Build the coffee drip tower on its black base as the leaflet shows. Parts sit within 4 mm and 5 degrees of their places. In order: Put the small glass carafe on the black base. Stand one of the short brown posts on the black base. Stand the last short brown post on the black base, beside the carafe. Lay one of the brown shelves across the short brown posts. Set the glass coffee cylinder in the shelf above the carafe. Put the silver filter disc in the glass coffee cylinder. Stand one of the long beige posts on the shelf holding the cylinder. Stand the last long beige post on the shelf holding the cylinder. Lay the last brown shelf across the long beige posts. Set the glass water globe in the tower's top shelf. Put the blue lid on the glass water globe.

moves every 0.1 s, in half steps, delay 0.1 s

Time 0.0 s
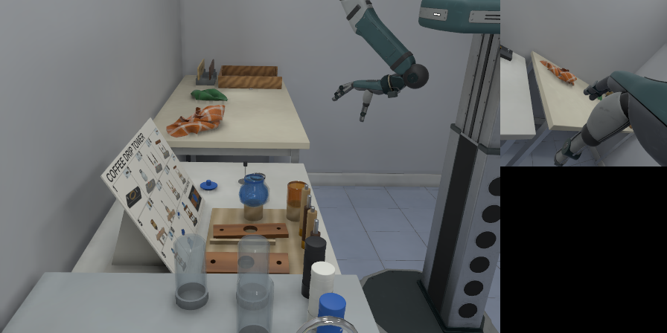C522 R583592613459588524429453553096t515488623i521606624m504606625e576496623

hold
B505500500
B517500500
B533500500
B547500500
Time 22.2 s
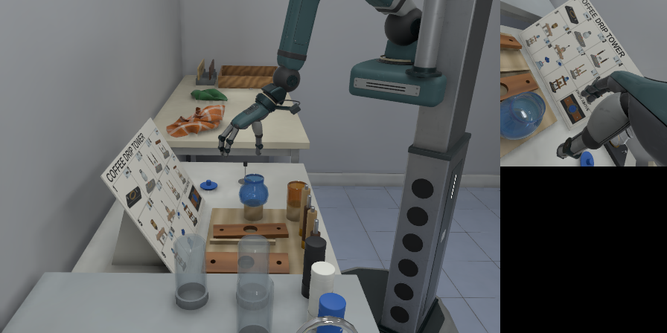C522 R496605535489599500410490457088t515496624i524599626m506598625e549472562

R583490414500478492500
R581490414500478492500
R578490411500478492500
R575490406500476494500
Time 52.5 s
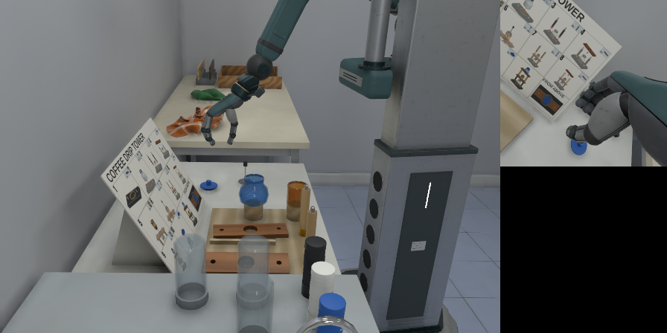C522 R478602552502599489400501491035t515522624i524571626m506571625e552476575

B500500470
B500500480
R499498498
R501498497
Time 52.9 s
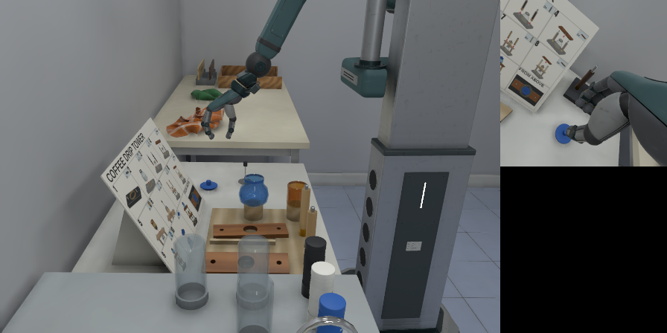C522 R476602566501599488400501501035t515522624i524571626m506571625e553476582

hold
R500500500
hold
hold
hold
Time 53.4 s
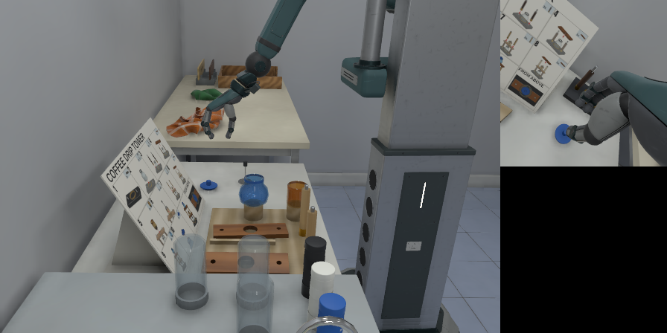C522 R476602566501599488400501501035t515522624i524571626m506571625e553476582

B498500500
B492500500
B483500500
B473500500
B463500501
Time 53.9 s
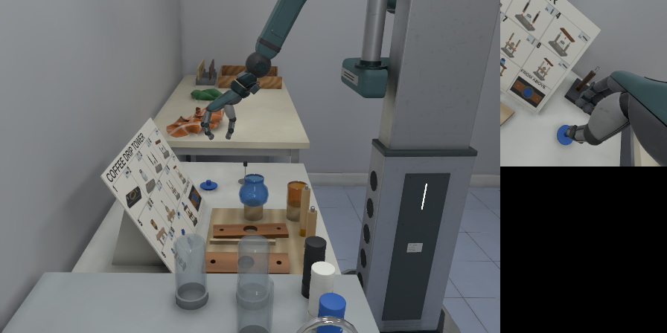C522 R476602563501599488400501501035t515522624i524571626m506571625e553476579

B454500501
B447500501
B441500501
B436500501
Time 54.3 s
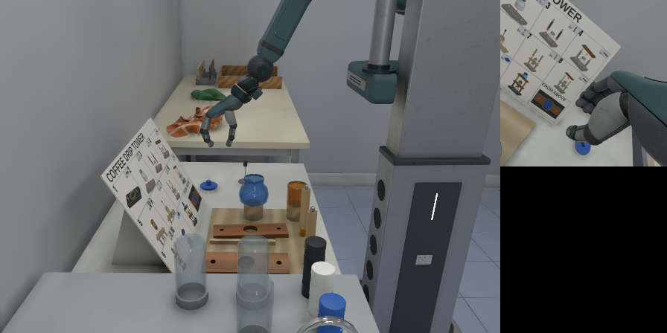C522 R478602544501599488400501501035t515522624i524571626m506571625e554476561

B432500502
B429500502
B428500502
B429500501
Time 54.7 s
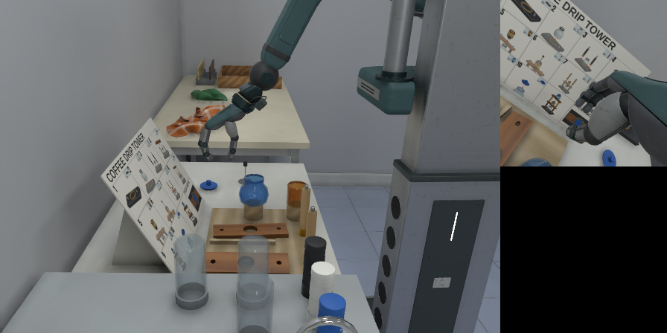C522 R479602516501599488400501500035t515522624i524571626m506571625e556476533

B431500501
B434500501
B438500501
B444500501
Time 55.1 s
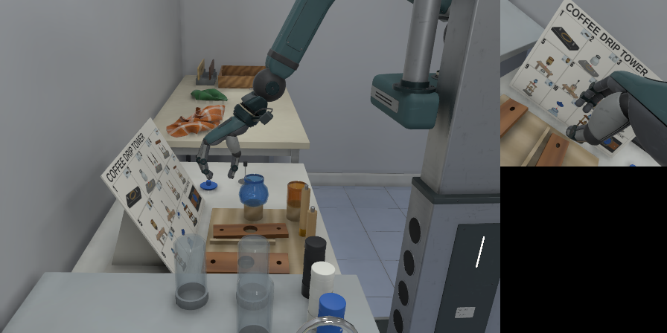C522 R481602490501599488400501500035t515522624i524571626m506571625e558476504

B451500501
B459500501
B467500501
B477500500
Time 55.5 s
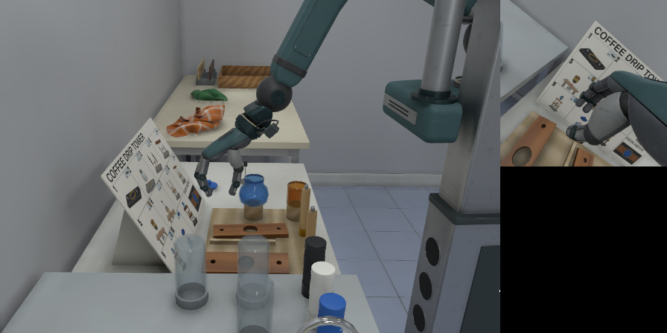C522 R483602465501599488400501500035t515522624i524571626m506571625e559476482

B487500500
hold
hold
hold
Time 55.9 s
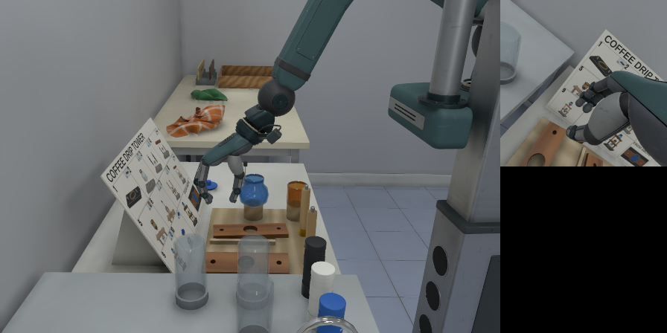C522 R483602458501599488400501500035t515522624i524571626m506571625e560476476

hold
hold
Ri500501500
Rt500493501i499509501m499491495
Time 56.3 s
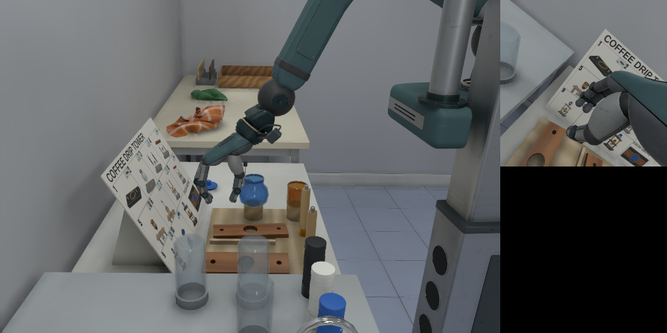C522 R483602458501599488400501500035t515522624i524571626m506571625e560476476

Rt499481502i496521502m499479481
Rt500472500i496529500m500473461
Rt500473497i493524497m500481460
Ri494514496m501494470
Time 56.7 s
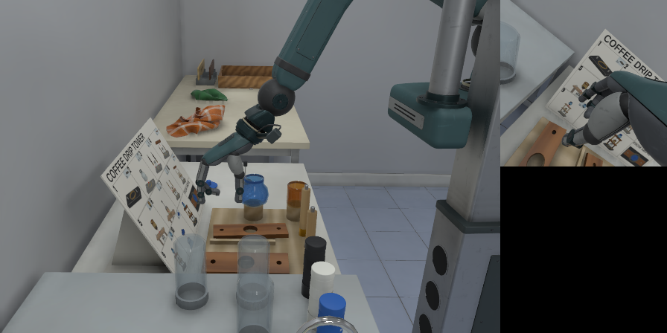C522 R483602458501599488400501500046t515510626i522586628m505556613e560476476

Rm501500487
Rm501500494
hold
Ri500501500
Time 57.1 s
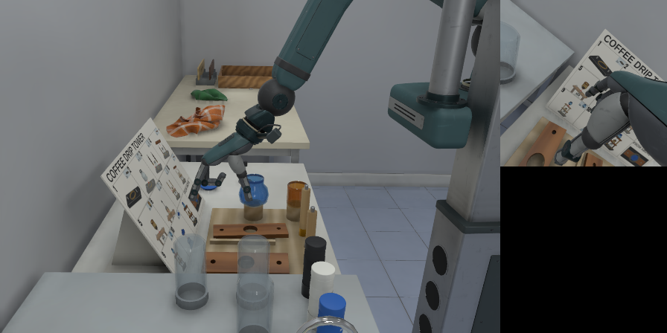C522 R483602458501599488400501500071t515488623i516605624m506544576e560476476

hold
hold
hold
hold
R501522502t500507502i499495502
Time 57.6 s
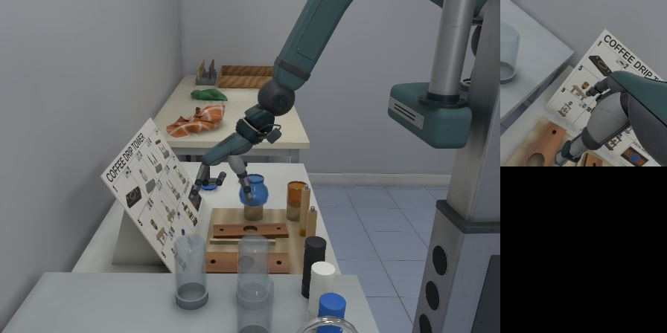C522 R483602458501599488400501500071t515488623i515606624m507543575e560476476

R499548503
R499576506500502500500i500496501
R499592506i500497501
R500602504t500506501i500494502m500500498
